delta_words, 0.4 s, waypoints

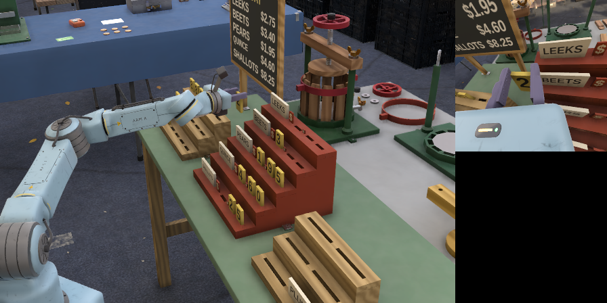R 22 643 1512, 82 7 57, 57 0 -82, 33. Base. Camera 893, -1 48 88, 100 3 0

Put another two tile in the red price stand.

R right 116 up 31 near 113 tipaway 0 close 33 B500500500
